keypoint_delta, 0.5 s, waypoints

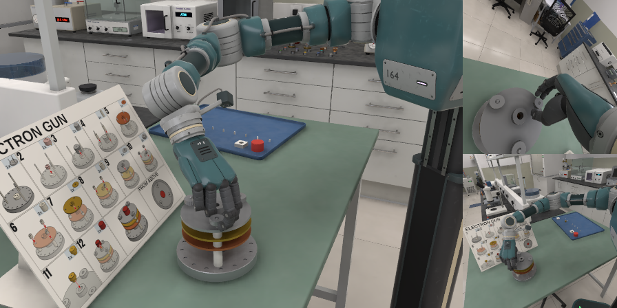R -27 401 638, 1 100 -1, 61 -1 -79, 30, tips 15 24 124, 23 69 125, 6 70 126, -10 40 66, -21 39 60. Base. Camera 523, 0 41 91, 100 1 0

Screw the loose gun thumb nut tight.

R502501498477500471523500529t500500500i500501500m500500500r500500499l500500500 B500500500
